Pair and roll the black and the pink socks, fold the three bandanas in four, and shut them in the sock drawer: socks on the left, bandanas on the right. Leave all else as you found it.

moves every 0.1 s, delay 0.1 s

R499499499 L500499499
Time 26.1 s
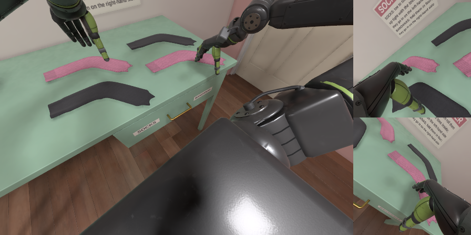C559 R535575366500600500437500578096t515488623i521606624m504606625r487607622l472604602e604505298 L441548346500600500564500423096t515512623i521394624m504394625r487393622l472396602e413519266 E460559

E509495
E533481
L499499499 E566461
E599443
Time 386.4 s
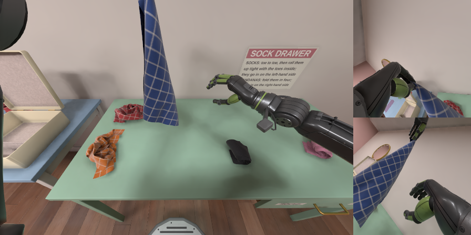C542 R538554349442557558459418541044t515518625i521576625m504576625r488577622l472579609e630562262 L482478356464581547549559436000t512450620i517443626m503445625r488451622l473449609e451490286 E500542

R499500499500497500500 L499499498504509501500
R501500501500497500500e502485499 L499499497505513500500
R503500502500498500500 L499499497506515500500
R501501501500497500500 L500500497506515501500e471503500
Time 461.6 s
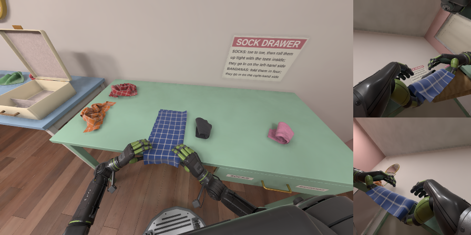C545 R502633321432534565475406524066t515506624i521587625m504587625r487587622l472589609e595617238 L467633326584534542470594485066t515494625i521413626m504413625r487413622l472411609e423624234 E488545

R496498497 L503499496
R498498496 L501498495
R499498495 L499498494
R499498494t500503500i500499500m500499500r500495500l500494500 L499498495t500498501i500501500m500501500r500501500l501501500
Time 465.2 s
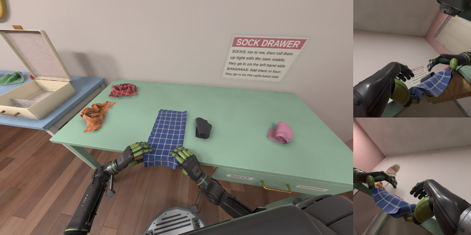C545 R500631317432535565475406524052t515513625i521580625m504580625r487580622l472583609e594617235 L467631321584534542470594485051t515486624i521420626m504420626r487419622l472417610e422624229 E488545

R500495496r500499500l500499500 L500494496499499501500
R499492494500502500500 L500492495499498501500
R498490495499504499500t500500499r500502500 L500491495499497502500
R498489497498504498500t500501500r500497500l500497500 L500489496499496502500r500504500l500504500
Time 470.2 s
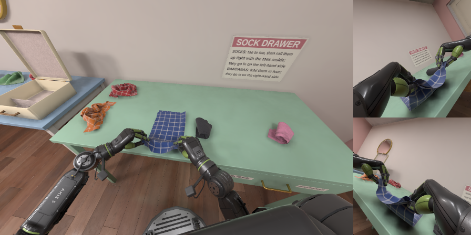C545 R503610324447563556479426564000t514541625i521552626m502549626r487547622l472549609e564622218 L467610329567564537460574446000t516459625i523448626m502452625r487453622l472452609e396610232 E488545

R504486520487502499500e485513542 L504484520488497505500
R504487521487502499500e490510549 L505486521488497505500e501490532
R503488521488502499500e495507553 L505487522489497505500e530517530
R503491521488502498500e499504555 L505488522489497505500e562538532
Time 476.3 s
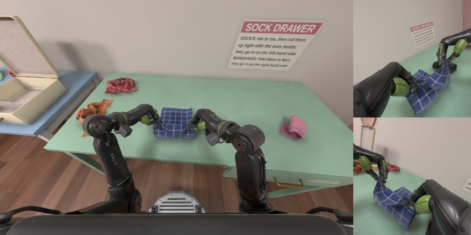C550 R519597326452584525479462590000t514541625i521552626m502549626r487547622l472549609e569625250 L483597330552584514461538416000t516458625i523448626m502452625r487453622l472452609e458623258 E500550

hold
R500499500e505499502 L500499500503499499500
R500499501e509498504 L500499500506498499500e496504487
R500498503499500501500e511497505 L500499501511496498500e490507476
R500498504e510496506 L499499502515495497500e489507467
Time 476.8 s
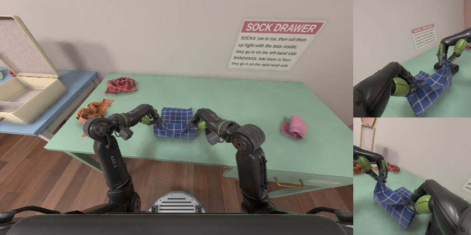C550 R519597326452584524479462590000t514541625i521552626m502549626r487547622l472549609e571624251 L483597330552583520463544418000t516458625i523448626m502452625r487453622l472452609e458624256 E500550

R500498505500500501500e506498506 L499500502517494497500e490506463
R500498505500499501500 L500500502517494497500e489505463
R501498505499499501500 L500500502517495497500e488502464
R501498505499500501500 L500500503517495496500e486500466
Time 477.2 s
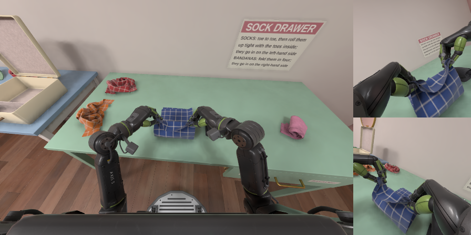C550 R519596329451584523479463590000t514541625i521552626m502549626r487547622l472549609e574623254 L483596333553572544472564429000t516458625i523448626m502452625r487453622l472452609e453627241 E500550

R501499505499500501500 L500500503517494496500e484499468
R500499505 L500500503517494496500
R500498505500500501500 L500500503518494497500
R500498506499500502500 L501500503518494497500
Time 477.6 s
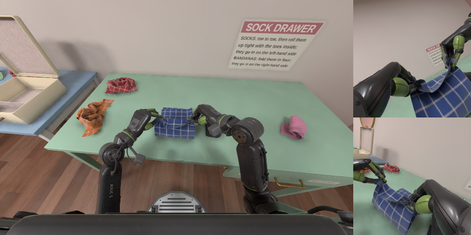C550 R519596331449583522479463591000t514541625i521552626m502549626r487547622l472549609e574623256 L483596335552555565481582446000t516458625i523448626m502452625r487453622l472452609e447626228 E500550

R501499506 L501499504518495496500
R500499505 L502498505517495496500
R500498504500500501500 L502499505514495496500e418484526
R500498504 L498503504510495497500e415475538
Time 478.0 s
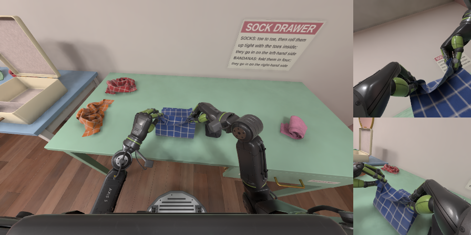C550 R519596334448583521480464591000t514541625i521552626m502549626r487547622l472549609e574622258 L484595337548534581489594467000t516458625i523448626m502452625r487453622l472452609e432625225 E500550

R500499504499500501500 L495504503509495498500e443478533
R500499504 L498501503512495498500e472486528
R501499504 L501500504516495497500
R502499505498499501500 L502499505509495499500
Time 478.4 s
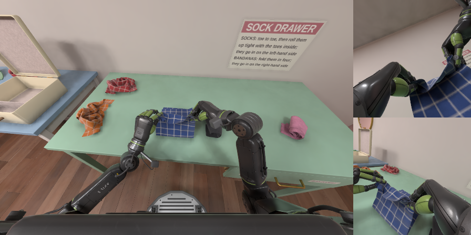C550 R519595335447582520480465591000t514541625i521552626m502549626r487547622l472549609e574622259 L483596339543518588494598482000t516458624i523448626m502452625r487453622l472452609e407616239 E500550

R501500506497499502500 L502498505497495502500
R501500505497500502500 L501498505491496503500
R501500503497500501500 L501497503491497503500
R501499502498500501500 L500499502492497503500e531513481
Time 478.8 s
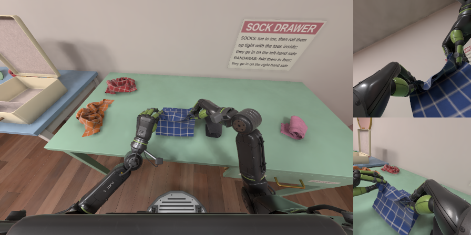C550 R519596338445582516480468593000t514541625i521552626m502549626r487547622l472549609e573621262 L483596341537522590493597479000t516458624i523448626m502452625r487453622l472452609e412619238 E500550

R500499502498500501500 L500501503492497503500e533511483
R500500503498500501500 L501495502494498502500e522507493
R500500504497499501500 L502492503492498502500e477492523
R500500505496499502500 L501497505487497504500e452481545
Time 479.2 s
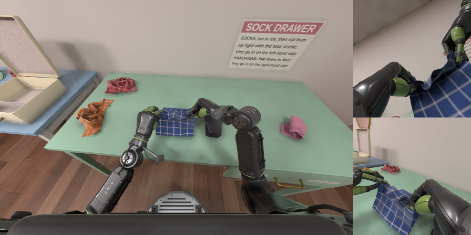C550 R519596339443581513480471594000t514541625i521552626m502549626r487547622l472549609e573621264 L483595343533533589491594468000t516458624i523448626m502452625r487453622l472452609e424623232 E500550

R500501507496500502500 L499502507484496506500e462480546
R500501507496500502500 L501501507483495506500e481484541
R501501506496500502500 L503499506483495506500e492487539
R502501506496499502500e506495508 L503499506483496506500
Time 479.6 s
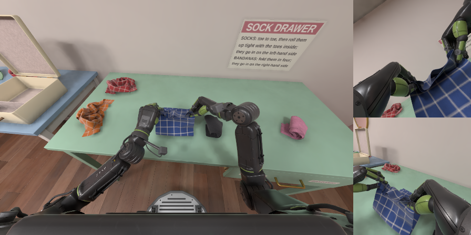C550 R520596342441580508480476595000t514541625i521552626m502549626r487547622l472549609e573620266 L484596345524555580486583446000t516457624i523447626m502452625r487453622l472452609e410616250 E500550

R501501506495499502500e510494509 L501500506483498504500
R501500505495500501500e509494509 L500499506484501501500
R501500504496500501500e506495507 L500499506484504497500
R500501504495500501500 L499499505485507495500
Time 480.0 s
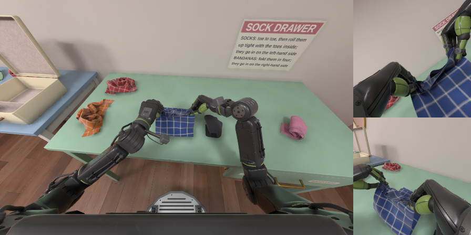C550 R520597344439579502480483596000t514541625i521552626m502549626r487547622l472549609e575617270 L484597348520574564484567428000t516457624i523447626m502452625r487453622l472452609e409611265 E500550

R500500504495500501500 L498498505485508494500
R500500504496500501500 L498499505485508493500
R500500504496500501500 L499499506485507493500
R500500504495500501500 L499499506485507494500
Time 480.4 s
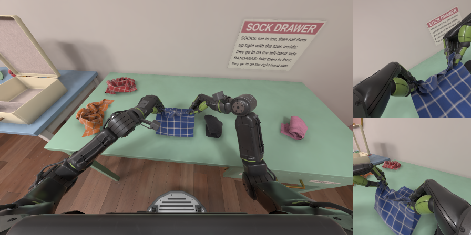C550 R520598346438578496480489597000t514541625i521552626m502549626r487547622l472549609e576616273 L484598350534584543480551416000t516457624i523447626m502452625r487453622l472452609e403604272 E500550

R501500504495500501500 L500499506485508494500
R501501503496500501500 L499500505485508493500
R501501503496500501500 L499500505484508493500
R500500504495500501500 L499500506484507494500
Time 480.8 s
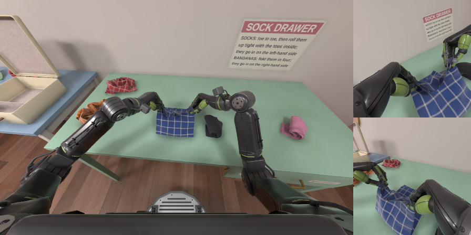C550 R520598348436577490480496598000t514541625i521552626m502549626r487547622l472549609e575614275 L484599352545587518474532409000t516457624i523447626m502452625r487453622l472452609e400597278 E500550

R500500504495500501500 L500500506485507494500
R501501504496500501500 L500501506485508493500
R501501504496500501500 L500501505485508493500
R501501504495500501500 L500501505485507494500
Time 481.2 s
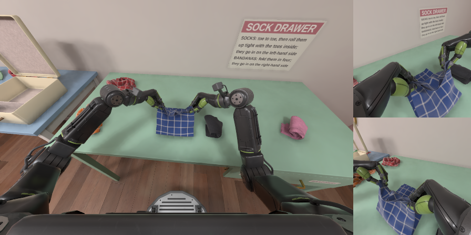C550 R520599350435575485480503598000t514541625i521552626m502549626r487547622l472549609e575613278 L484599354554584492466513407000t516457624i523447626m502452625r487453622l472452609e400592283 E500550

R501503505493500502500 L500502507485505495500
R501504507490501502500 L501504509484503496500
R501505509487501503500 L501505510483501497500
R501505510486500503500e500489514 L501506510482500499500
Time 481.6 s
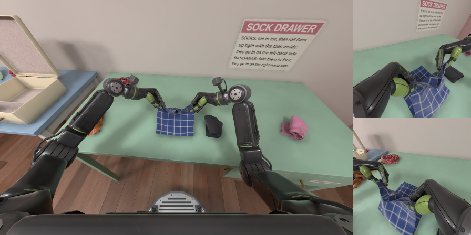C550 R520601352433570476481515597000t514541625i521552626m502549626r487547622l472549609e574611281 L484601357559574469460494409000t516457624i523447627m502452625r487453622l472452609e405590289 E500550

R502506510486501503500e506487514 L501507510482499499500
R502507510486501503500e504488514 L501507511483499499500
R502507510485501504500e498489514 L501507510483499499500
R501507510486501504500 L501507510483499499500
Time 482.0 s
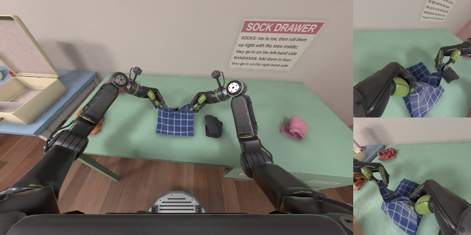C550 R521604357429559462480535592000t514541625i521552626m502549626r487547622l472549609e575606287 L484604361561562451460470413000t516457624i523447627m502452625r487453622l472452609e412586296 E500550

R501505508489501503500 L500505508486499500500
R501503504492500501500 L500503505491499500500
R500501501496500500500 L500501501495500500500
hold
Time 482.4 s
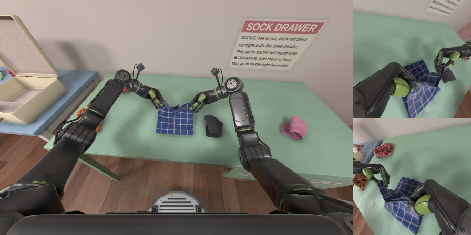C550 R521606359427550454479548585000t514541625i521552626m502549626r487547622l472549609e573602291 L484606363562551441461455420000t516457624i523447627m502452625r487453622l472452609e419583301 E500550

R500499499
hold
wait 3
L500498498
hold
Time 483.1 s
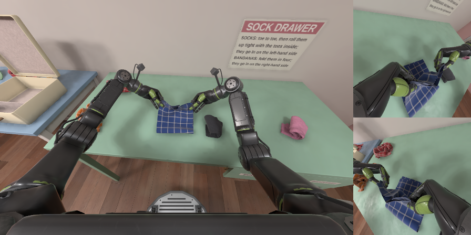C550 R521606360427550454479548585000t514541625i521552626m502549626r487547622l472549609e573602292 L484606363562551440460454421000t516457624i523447627m502452625r487453622l472452609e419583302 E500550

hold
hold
R501500500499501501500 L500500500499499499500
R502502501498501502500e505498501 L500501502498499498500
R502504502497502504500e507497500 L499504503496498497500
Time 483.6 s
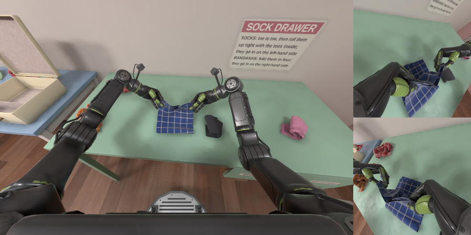C550 R521606360426549454480549585000t514541625i521552626m502549626r487547622l472549609e573602292 L484606363562550440461454421000t516457624i523447627m502452625r487453622l472452609e419583302 E500550

R504506504496503505500e505498500 L498505505495497497500
R504507504495503505500e502499501 L498507505495497496500
R504507504495503505500 L499507505495498496500
R503506504497502504500 L499507504496498497500
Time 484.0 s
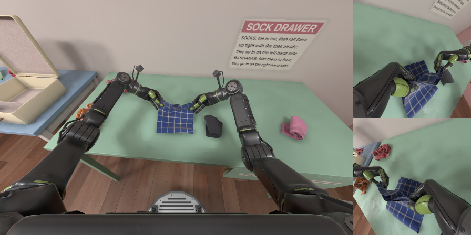C550 R522608361422543454479552583000t514541625i521552626m502549626r487547622l472549609e575601292 L484608366566544439461451422000t516457624i523447627m502452625r487453622l472452609e422583303 E500550

R502506504498501502500 L499506504497498499500
R501506504498501501500 L500507504498499499500
R501507504498501501500 L500507504498499499500
R501508503499501501500 L500507504
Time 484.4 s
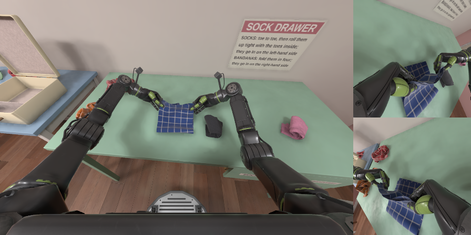C550 R523611364419536454479555581000t514541625i521552626m502549626r487547622l472549609e574601292 L484611368569537438461448424000t516457624i523447627m502452625r487453622l472452609e425582305 E500550

R501507503499501501500 L500506504499499500500
R501505502499501501500 L500505502499499500500
R501502501 L500503500
R500501500 L500501499499500500500
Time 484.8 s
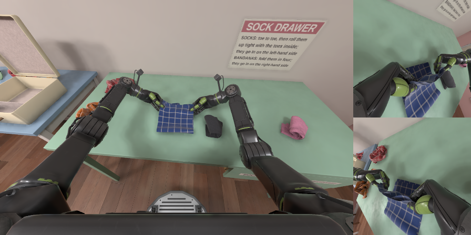C550 R523615366418534454479556580000t514541625i521552626m502549626r487547622l472549609e574600293 L484615370570535438462446425000t516457624i523447627m502452625r487453622l472452609e429581306 E500550

R500499499500500500500
R500499499 L500498498500500500500
hold
L499499499
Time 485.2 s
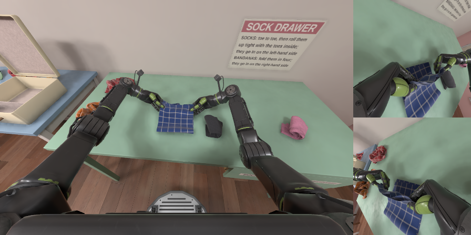C550 R523615366418533454479556580000t514541625i521552626m502549626r487547622l472549609e573600293 L484615370570535438461446426000t516457624i523447627m502452625r487453622l472452609e430580307 E500550

hold
hold
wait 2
R500498498 L500498498
L500498497
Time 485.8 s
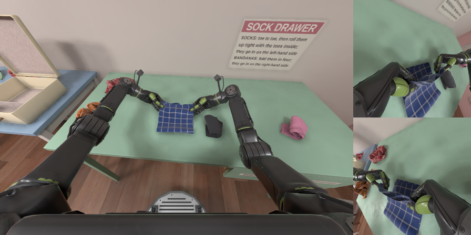C550 R523615366418533454479556580000t514541625i521552626m502549626r487547622l472549609e573600293 L483615371570535438461446425000t516457624i523447627m502452625r487453622l472452609e430580307 E500550

L500498497
hold
hold
R500498498t505535482 Lt504468483l500499500
R500498497t504527488i498483493m503492496r500502500l500502500 L500498497t502476488i496518492m502505496r500498500l500497500
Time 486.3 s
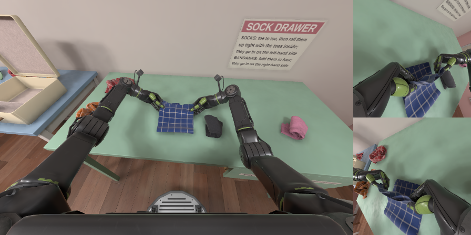C550 R523615366418533454479557580000t514541625i521552626m502549626r487547622l472549609e574600293 L483615370570535438461446425000t516457624i523447627m502452625r487453622l472452609e429580306 E500550

R500498496t502508496i499497498m502502498r500507500l499507500 L500497496t500494497i498502499m501497499r500493500l500493500
R501497496t501499499i499502499m502505499r500507500l500507500 L499497496t499504500i498499499m501495500r500492500l500491501
R501497496t501490500i498510500m501512500r500514501l500513500 L499497496t499512500i495492498m501488500r500487500l500489500
R501497496t501493500i499505499m501507499r500505500l501505500 L500496495t500510501i497494499m502492500r500494500l500494500
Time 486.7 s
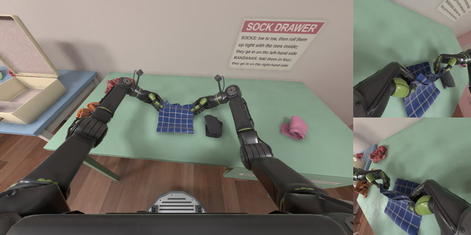C550 R524615365418534454479557580000t514541624i521554626m504553625r487554622l472555609e574601292 L483614369570535438462446425000t515458624i523445626m503447625r488446622l472444610e428581306 E500550

R503497496501499499500t501488500i499511499m501510499r500508500l500508500 L498496496501501501500t500513500i498489499m501489500r500492500l501494499
R504497497502498497500t500495500i500504499m500504499l500505500 L496497498502502502500t500506500i500494500m500495500r500495500l500494500
R507497498504496494500t500496500i500504500m500504500r500505500l500506500 L494497499504504505500r500495500l500494500
R509497499505494492500t500498501i501502501m500502501r500504500l500504500 L492498500506506507500t500501500m500499500r500497500
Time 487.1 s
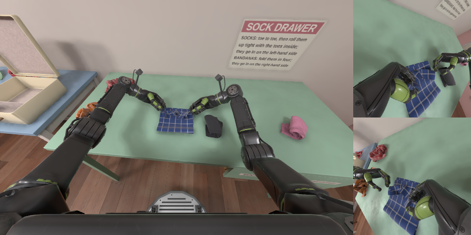C550 R525614364420537453479556580019t515530624i521564625m504563625r487563622l472564609e575601292 L482614369568538437461446425020t515471624i521436625m504436625r487437622l473435609e426582305 E500550

R510497500506493491500t500499500 L491497501506506508500l500498500
R510498500506494490500t500499500i500501500 L491497501506506509500i500499500m500499500r500499500
R509496499507494490500 L491496501508506509500l500499500
R508495498507494490500t500499500m500501500l501501500 L492496500509505508500t500501500m500499500r500499500
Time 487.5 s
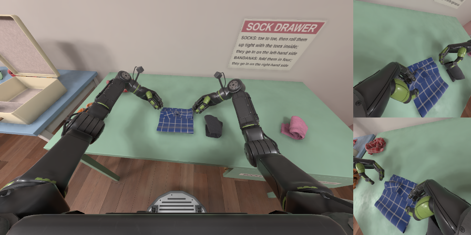C550 R530614364431552450479551583022t515529624i521565625m504565625r487566622l472567609e578598294 L477614369557552436461448424021t515471624i521435625m504435625r487435622l472433609e426577307 E500550

R508495498507495490500 L493495499509505508500
R508495498507495490500i500501500r500501500 L492495498509505509500l500499500
R507494498507495490500 L493494498509505508500
R506492497508495491500t500499500i500501500m500501500l500501500 L494493497509505507500t500501500i500499500m500499500r500499500l500499500
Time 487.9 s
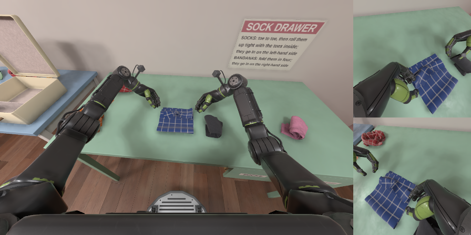C550 R534613363444567451479546587023t515528624i521566625m504566625r487566622l473568609e580595295 L474612370544567440461454420023t515472624i521435625m504434625r487434622l472432609e423576306 E500550

R506489495510497493500 L493490496511503505500
R506488494512499496500t500498500i500501500m500502500r500501500l500502500 L493488495513501502500t500502500i500498500m500498500r500498500l500499500e477502489
R505486493513500497500 L493486494513500500500t500501500
R505485493513500497500i500502500r500502500 L494485493513500500500t500501500l500498500
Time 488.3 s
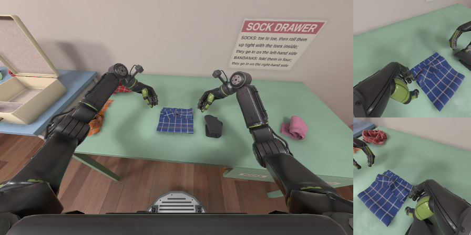C550 R537609362452579461480533592025t515527624i521567625m504567626r487567622l473569609e584596293 L470609369538579452460467415025t515473624i521433625m504433625r487432622l472431609e415577303 E500550

R504486493513499498500i500501500 L494486493513500500500
R505486493512499498500t500499500i500501500m500501500l500501500 L494486494513501500500t500501500i500499500m500499500r500499500
R505486493512500497500 L494486494513501500500
R505485493513500497500t500498500i500501500m500501500r500501500l500502500 L495485493513500500500t500502500i500498500m500499500r500499500l500499500
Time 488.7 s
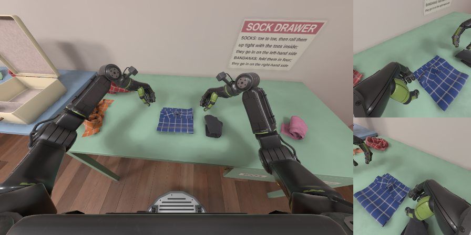C550 R539603360456587477481515597028t515526624i521568625m504568626r487569622l473570609e589598288 L468603368537587468460484410027t515474624i521432625m504432625r487431622l472429609e406578297 E500550

R505486493513500498500i500501500 L495486493513500500500m500499500
R504486493512499498500i500501500m500501500 L495486494512501500500r500499500
R503490494509499498500 L496490495510501500500
R503493496506500499500 L497493496506500500500
